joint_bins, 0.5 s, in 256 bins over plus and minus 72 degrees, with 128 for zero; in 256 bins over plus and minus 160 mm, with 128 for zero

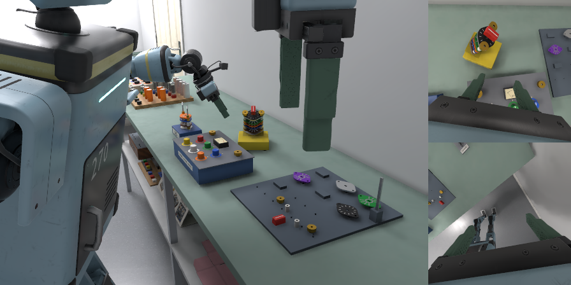R joints -3 139 35 99 137 -90 32, 397 -312 442, 0 0 -100, 0 -100 0, 110. L joints 123 117 -108 118 -102 64 9, 325 587 170, 50 4 -87, 9 -100 1, 62. Torso joints 491. Base. Camera 325 -639 547, -3 93 -37, 100 2 -4

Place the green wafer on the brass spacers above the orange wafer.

128 128 128 128 128 128 128 255 123 97 121 127 124 116 146 145 128 128 128 128
